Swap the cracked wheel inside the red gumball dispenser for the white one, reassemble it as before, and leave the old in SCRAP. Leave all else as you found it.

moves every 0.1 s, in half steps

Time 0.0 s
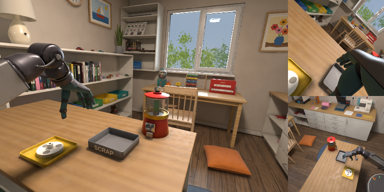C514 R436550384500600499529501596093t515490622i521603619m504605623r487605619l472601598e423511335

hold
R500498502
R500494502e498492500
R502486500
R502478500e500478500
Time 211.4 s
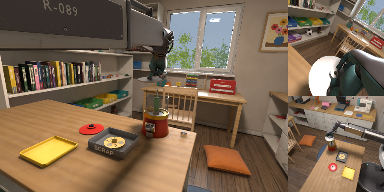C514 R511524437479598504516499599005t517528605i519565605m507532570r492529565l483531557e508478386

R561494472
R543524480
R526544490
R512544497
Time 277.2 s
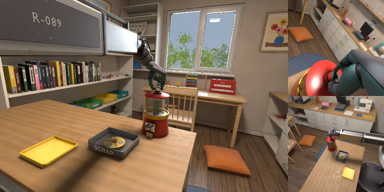C514 R519534434500600500600500506011t514525622i516571623m507532570r493529564l483531556e484484404

R502468500500486500500t500495500i500505500m500500503r500500502l500500502
R500454500500480500500t501492500i500509499m500500506r499501507l500499505
R496446501500478500500t501490500i499510499m500502510r499500505l500501509
R481456498500482500500t501489500i499510499m500502507r499502509l500501507
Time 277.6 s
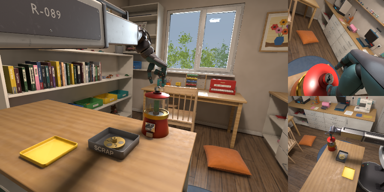C514 R518524434500600500598500520025t514516622i515580623m507533578r492529570l482531563e485477401

R460464497500488500500t501489500i500509499r499501507l500501505
R440466497500490500500t500488500i500509499m499501503r499501506
R430462498500490500500t500488500i500510499m499502507r500501503l500501506
R442468499500492500500t500488500i500510498
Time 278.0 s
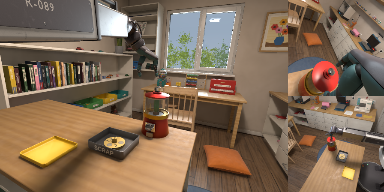C514 R505517433500600500596500528046t515502622i515592622m506535584r491531577l482532568e475470398

R461478499500494500500t500489500i500510498
R482488500t500490500i500510497
hold
hold
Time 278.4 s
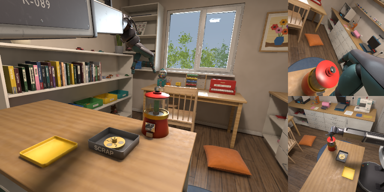C514 R501515433500600500596500530064t515490622i515603619m506536587r491532578l482532570e471467397

hold
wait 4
R500500500
hold
hold
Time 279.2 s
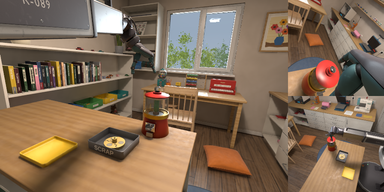C514 R501515433500600500596500530064t514490622i515604618m506536587r491532578l482532570e471468397

hold
hold
hold
hold
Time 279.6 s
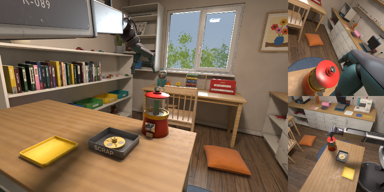C514 R501515433500600500596500530064t514490622i515604618m506536587r491532578l482532570e471468397

hold
hold
